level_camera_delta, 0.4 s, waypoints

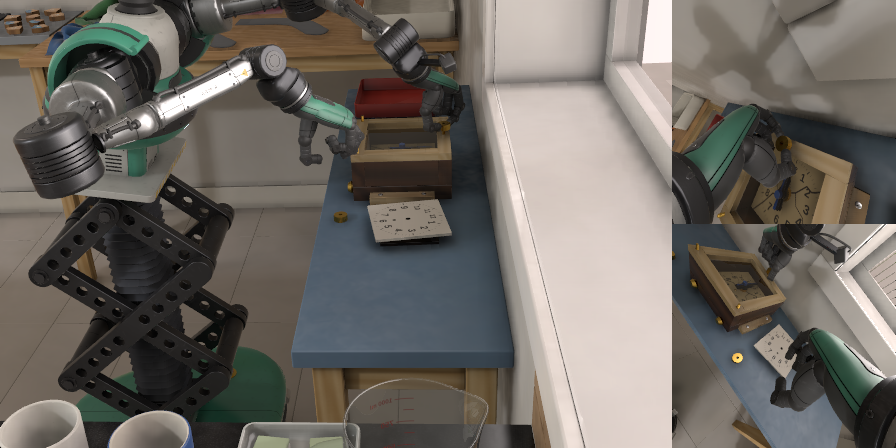R -43 559 1272, 0 100 0, 94 -1 35, 18, tips 17 24 106, 17 70 108, 6 43 74, -10 40 66, -22 39 60. L 165 599 1491, 0 100 0, -73 0 -68, 9, tips 17 -30 106, 18 -64 108, 6 -44 65, -10 -41 58, -21 -40 52. Base. Camera 1552, -3 47 88, 100 7 0

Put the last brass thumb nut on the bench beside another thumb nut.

R500500500500500500499t500500500m500500500r500500500l500500500 L500494500500500500491t501492496i501509496m500499498r499499498l500500500 B500500500
